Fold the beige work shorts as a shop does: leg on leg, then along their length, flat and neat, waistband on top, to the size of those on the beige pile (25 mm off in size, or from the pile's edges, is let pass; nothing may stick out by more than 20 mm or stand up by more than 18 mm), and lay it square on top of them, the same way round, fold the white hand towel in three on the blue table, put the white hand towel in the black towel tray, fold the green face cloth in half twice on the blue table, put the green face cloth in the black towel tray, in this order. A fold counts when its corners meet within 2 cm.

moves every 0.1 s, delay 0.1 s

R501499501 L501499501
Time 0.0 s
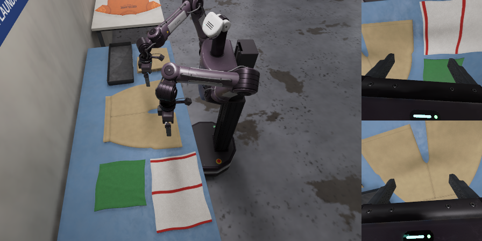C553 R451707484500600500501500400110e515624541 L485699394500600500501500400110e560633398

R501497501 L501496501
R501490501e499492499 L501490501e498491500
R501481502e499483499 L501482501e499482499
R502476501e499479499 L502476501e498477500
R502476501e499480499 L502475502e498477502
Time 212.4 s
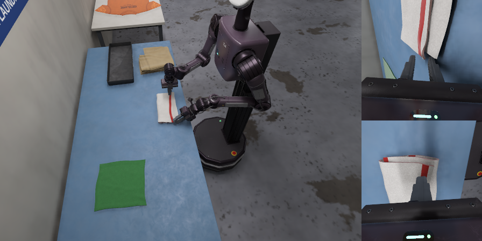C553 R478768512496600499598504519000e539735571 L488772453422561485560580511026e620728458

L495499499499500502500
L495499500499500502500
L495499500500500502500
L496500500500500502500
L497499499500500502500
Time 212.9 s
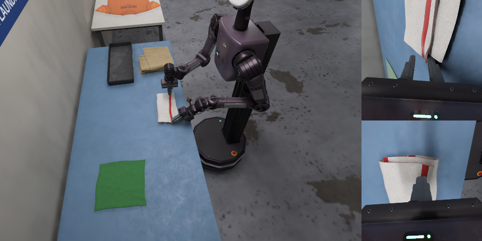C553 R477768512496600499598504519000e539735571 L485772453420558485557582510026e618729458

L497499499499500502500
hold
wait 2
L501499500500500500487
hold
hold
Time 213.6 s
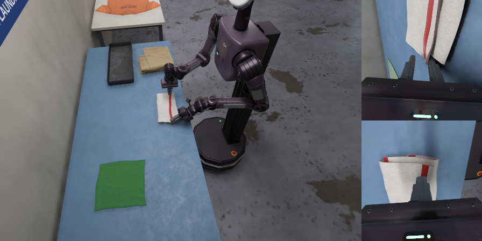C553 R477768512496600499598504519000e539735571 L484772453419556484555583509026e617730458

hold
hold
hold
L501500501500500500487
hold
hold
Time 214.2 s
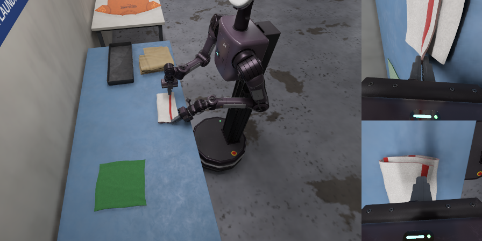C553 R477768512496600499598504519000e539735571 L484772453419556484555583509003e617730458

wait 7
L502498500500500501500
L503497501500500502500
L503496501500500502500
L504496502500499502500
L504497502500499502500
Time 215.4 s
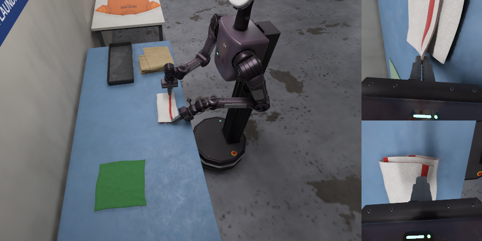C553 R477768512496600499598504519000e539735571 L484771453418554484554584510003e618729458

L505498503500500503500
L505499504
L505499504500500502500
L505499504499500503500
L505499505499500503500
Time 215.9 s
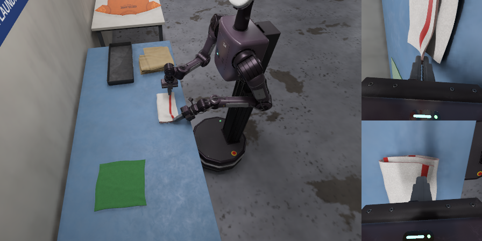C553 R477768512496600499598504519000e539735571 L487770455415551484550586510003e621728458

L505499505
L504499505500500502500
L504500504500500502500
L504500504500500502500
hold
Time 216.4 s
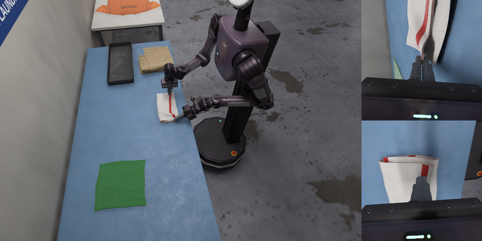C553 R477768512496600499598504519000e539735571 L489770457414548484547588509003e623726459

hold
hold
R501498501499500503500
R502496501499500507510
R504495502499500509507
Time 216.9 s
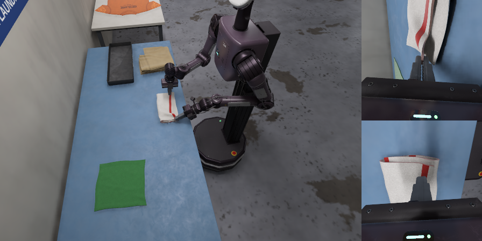C553 R478767512493600498598507519000e540735571 L489770458413547484546588509003e624726459

R504495502498500510509
R504496502498500510500
R504496502498500511510 L501500500
R504497503498500512500
R505497503498500513504
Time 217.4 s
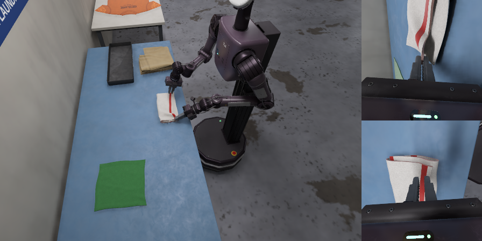C553 R479765513474596495595527518010e543734581 L489770458413547484546588509003e624726459

R506498503497500513500
R506499503497500513503
R507500502498500513500
R507501502498500513504
R506501502497500513500e476482522
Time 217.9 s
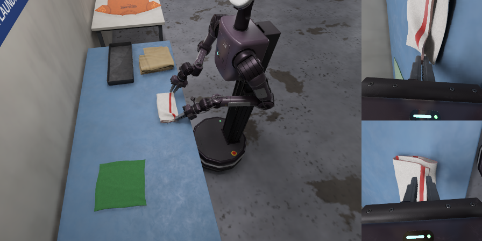C553 R482765515451586491585550516021e543728596 L489770458413547484546588509003e624726459

R506502502497499513500
R506502502497500513500 L501499500
R505503502498500512503
R505504502498500511500
R504504501498500511500e513509497
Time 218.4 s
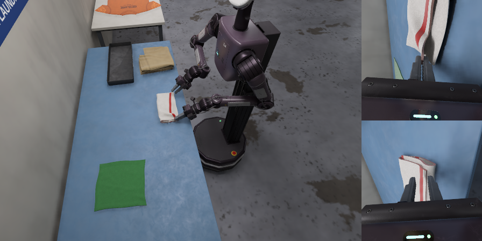C553 R485766516431571487570570513024e529720601 L489770458413547484546588509003e624726459

R504504501498500511500e521511498
R503504501499500510500e521509500
R502504500499500509500e517506500
R501504500499500508503e512504500
R501503500499500505500
